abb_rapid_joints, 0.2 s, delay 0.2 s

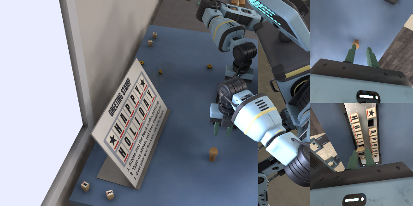R joints 134 9 -90 126 -79 84 40, 288 13 77, 0 1 -100, 97 -23 0, 21. L joints 138 67 -90 127 105 -98 -36, 397 297 131, 0 -1 -100, -99 12 0, 32. Torso joints 348. Base. Camera 670 1083 1033, -2 -72 -69, -100 1 2
T_ROB_R: MoveAbsJ [133.7,9.2,-90.2,126.5,-79.1,83.6,39.8], vmax, fine, tool0;
T_ROB_R: g_MoveTo 20.9;
T_ROB_L: MoveAbsJ [138.1,67.2,-89.8,126.6,105.2,-98.4,-36.4], vmax, fine, tool0;
T_ROB_L: g_MoveTo 31.9;
Set_torso [347.7];
Set_base [0.0,0.0,0.0];

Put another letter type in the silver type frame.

T_ROB_R: MoveAbsJ [131.8,8.9,-92.8,126.9,-82.3,82.4,40.5], vmax, fine, tool0;
T_ROB_R: g_MoveTo 10.0;
Set_base [0.0,0.1,0.0];
